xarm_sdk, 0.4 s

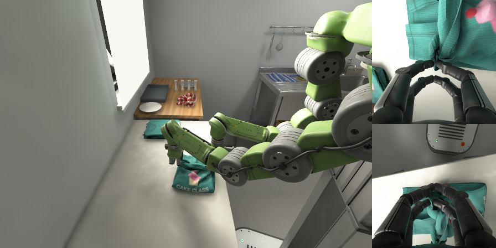R 382 -125 48, 0 0 -100, -14 99 0, 0, tips 18 -3 146, 18 6 147, -18 4 145, -18 -13 146. L 573 -98 49, 4 -32 -95, -13 94 -32, 0, tips 18 9 144, 18 -7 143, -18 -5 142, -18 5 142. Base. Camera 306 552 711, 27 -80 -53, -94 -33 1
right.set_servo_cartesian([382.5, -124.7, 47.8, 179.9, 0.0, -171.9])
right.set_gripper_position(0)
right.move_thumb(18.3, -3.3, 146.4)
right.move_index(18.4, 5.7, 147.4)
right.move_middle(-18.4, 4.3, 145.5)
right.move_ring(-18.4, -13.1, 145.7)
left.set_servo_cartesian([572.7, -97.6, 49.0, -161.4, -0.2, -172.0])
left.set_gripper_position(0)
left.move_thumb(18.5, 9.4, 144.4)
left.move_index(18.4, -6.6, 143.1)
left.move_middle(-18.4, -4.7, 142.4)
left.move_ring(-18.4, 4.7, 142.1)
base.move(0.0, 0.0, 0.0)

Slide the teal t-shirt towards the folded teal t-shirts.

right.set_servo_cartesian([384.0, -129.6, 42.4, 180.0, 0.1, -171.9])
right.move_thumb(18.3, 25.9, 126.3)
right.move_index(18.4, -36.1, 114.7)
right.move_middle(-18.4, -33.5, 117.0)
right.move_ring(-18.4, 26.5, 120.0)
left.set_servo_cartesian([573.6, -102.5, 42.3, -161.9, 0.2, -172.0])
left.move_thumb(18.6, -14.9, 130.0)
left.move_index(18.4, 24.9, 122.6)
left.move_middle(-18.4, 25.2, 122.2)
left.move_ring(-18.4, -25.1, 122.1)
base.move(0.1, 0.0, 0.0)
